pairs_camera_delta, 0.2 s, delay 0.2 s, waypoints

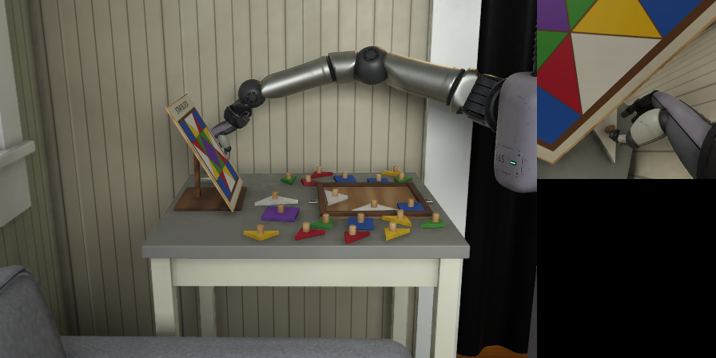R -132 -38 1501, 2 96 26, -98 -3 21, 15, tips 12 19 105, 13 59 106, 5 36 63, -9 34 55. Base. Camera 406, -2 -96 -27

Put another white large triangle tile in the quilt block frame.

position x=-3 y=+7 z=+1 rotation rx=+0.1 ry=-0.1 rz=+0.3 grip=-1 thumb thumb_x=+0 thumb_y=+0 thumb_z=+0 index index_x=+1 index_y=+0 index_z=+0 middle middle_x=+0 middle_y=+0 middle_z=+0 ring ring_x=+0 ring_y=+0 ring_z=+0 | base forward=+0 left=+0 turn_left=+0.0
